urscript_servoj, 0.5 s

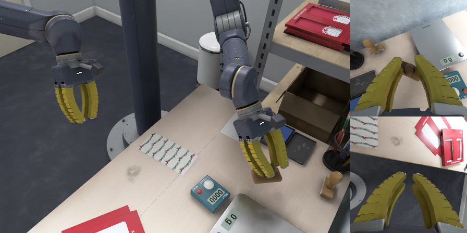R joints 70 51 -101 121 55 -81 67, 561 -246 859, 53 1 -85, 57 -74 34, 15. L joints 38 5 -25 69 12 -80 67, 817 208 817, 67 23 -71, 33 -94 0, 27. Camera 1158 -138 1434, -68 17 -71, 25 97 0
servoj([1.2267, 0.8825, -1.7657, 2.1202, 0.9634, -1.4218, 1.1746]) # right
rq_move(220) # right
servoj([0.6624, 0.0957, -0.4348, 1.2023, 0.2159, -1.3978, 1.1610]) # left
rq_move(192) # left

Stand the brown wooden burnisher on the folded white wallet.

servoj([1.2266, 0.8831, -1.7657, 2.1213, 0.9632, -1.4225, 1.1753]) # right
rq_move(223) # right
servoj([0.6159, 0.0763, -0.4357, 1.3048, 0.2294, -1.4586, 1.1441]) # left
rq_move(254) # left
